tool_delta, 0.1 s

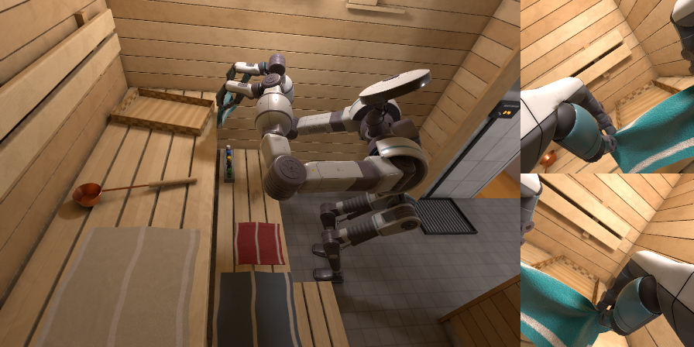R -81 617 1262, -52 85 7, -85 -52 10, 0, tips 20 44 154, 31 63 155, 6 64 154. L -101 617 1064, -51 86 6, 85 51 -11, 0, tips 23 -45 153, 30 -65 155, 6 -62 154. Base. Camera 1230, 8 69 72, 99 -11 0

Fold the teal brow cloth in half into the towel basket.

R498536487495500501500t503519494i498486494m500495498 L502463488504501501500t500483494i499512495m500505498 B500500500
